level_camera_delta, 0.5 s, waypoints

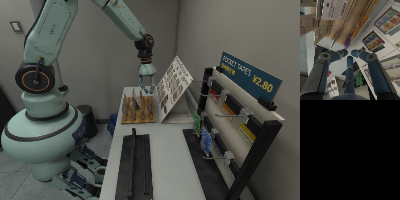R -10 380 713, 9 97 -21, 100 -8 5, 11, tips 0 -16 146, 10 6 147, -10 6 147. Base. Camera 530, -1 53 85, 100 2 0

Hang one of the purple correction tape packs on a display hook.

R500510500501500500501t500499500i500500500m500500500 B500500500
